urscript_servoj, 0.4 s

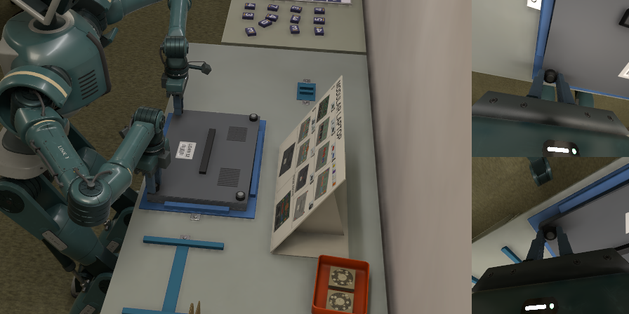R joints 76 52 -87 135 -101 91 96, 309 -167 49, 0 0 -100, 24 97 0, 24. L joints 91 54 -103 136 -99 81 -97, 308 177 49, 1 0 -100, 2 -100 0, 24. Torso joints 337. Base. Camera 658 -1420 1220, -8 76 -64, 99 12 2
servoj([1.3315, 0.9080, -1.5147, 2.3531, -1.7681, 1.5823, 1.6775]) # right
rq_move(198) # right
servoj([1.5895, 0.9419, -1.7956, 2.3707, -1.7195, 1.4144, -1.6852]) # left
rq_move(198) # left
set_torso([0.337])
set_base([0.000, 0.000, 0.0000])

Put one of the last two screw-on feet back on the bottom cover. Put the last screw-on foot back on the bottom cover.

servoj([1.2801, 0.9054, -1.4558, 2.3555, -1.7833, 1.6153, 2.6501]) # right
rq_move(205) # right
servoj([1.6224, 0.9373, -1.8266, 2.3715, -1.7078, 1.3978, -2.6600]) # left
rq_move(205) # left
set_torso([0.338])
set_base([0.000, 0.000, -0.0001])
